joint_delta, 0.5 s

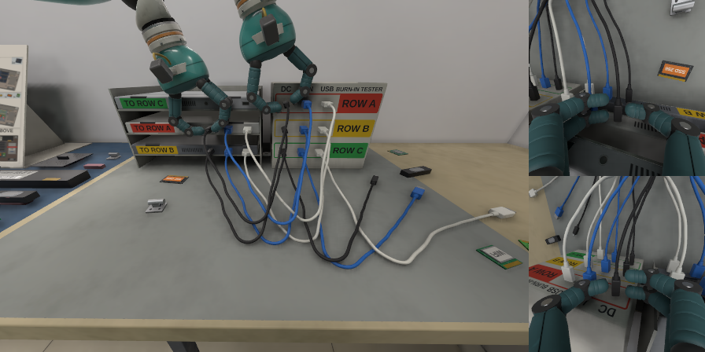R joints 120 28 -89 70 92 -98 -30, 558 -44 142, 9 -35 -93, -7 93 -35, 20, tips 0 -19 129, 12 18 131, -12 18 131. L joints 91 55 -61 89 93 -78 -40, 559 111 93, 4 -30 -95, 4 95 -30, 19, tips 0 19 129, 12 -18 131, -12 -17 130. Torso joints 429. Base. Head 0 29. Camera 194 0 190, 88 0 -48, 0 -100 0

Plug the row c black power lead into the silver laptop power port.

R540540516577541472546499t500501500i500500499m500499500 L531541531564534455545501t500501500i500500500m500500500 B500500500 E501500
